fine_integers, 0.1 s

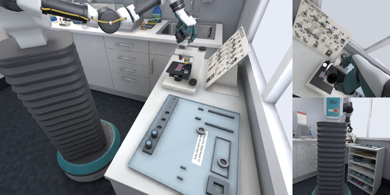R 670 -295 1107, -8 12 -99, 65 -74 -14, 48, tips 15 15 124, 24 79 126, 7 79 125, -10 43 56, -22 41 51. Base. Camera 181 -937 1382, 30 70 -65, 91 -41 -3
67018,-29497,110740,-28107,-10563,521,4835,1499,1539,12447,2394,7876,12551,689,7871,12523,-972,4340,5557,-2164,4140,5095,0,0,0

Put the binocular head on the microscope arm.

67003,-29467,109939,-28103,-10560,520,3379,1719,5051,11448,2164,5940,12207,604,5905,11855,-988,4282,5565,-2094,4060,5174,3,-2,0
